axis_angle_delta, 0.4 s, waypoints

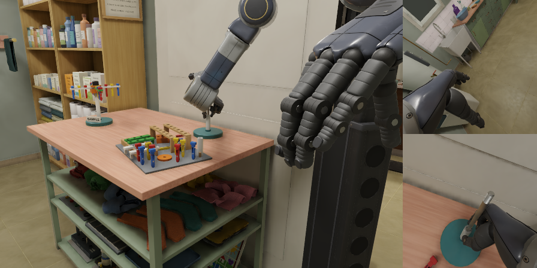R 78 -698 901, 16 -31 -94, -90 -44 -1, 17, tips 15 25 124, 15 69 126, 6 44 68, -10 41 62, -22 41 55. L 284 405 1129, 0 0 -100, -100 0 0, 96, tips 15 12 123, 21 -106 124, 4 -106 125, -13 -107 122, -28 -104 102. Base. Camera 486 626 1215, -26 -92 -28, -96 27 0

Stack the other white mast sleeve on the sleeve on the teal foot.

right position: -0.2 0.4 2.3; gripper: 1.6; thumb: 0.0 0.0 0.0; index: 0.0 0.0 0.0; middle: 0.0 -0.2 0.4; ring: 0.0 0.0 0.3; little: 0.1 -0.2 0.3
left position: 0.0 0.0 0.0
base: 0.0 0.0 0.0
